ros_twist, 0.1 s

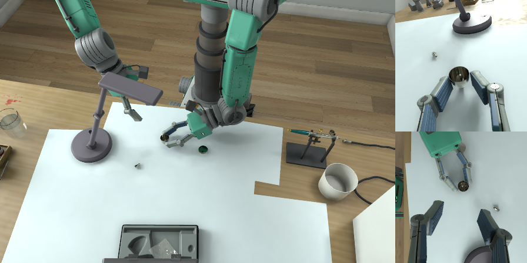R 543 -59 135, 5 47 -88, 99 -11 0, 52. L 548 12 24, 51 -77 -38, -84 -55 0, 29. Base. Camera 1035 264 848, -54 -17 -82, -31 95 0

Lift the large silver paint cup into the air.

right_twist: {linear: {x: 0.000, y: 0.000, z: 0.000}, angular: {x: 0.00, y: 0.00, z: 0.00}}
right_gripper: {position: 0.052}
left_twist: {linear: {x: -0.003, y: 0.001, z: 0.004}, angular: {x: 0.00, y: 0.00, z: 0.00}}
left_gripper: {position: 0.000}
cmd_vel: {linear: {x: 0.000, y: 0.000}, angular: {z: 0.00}}
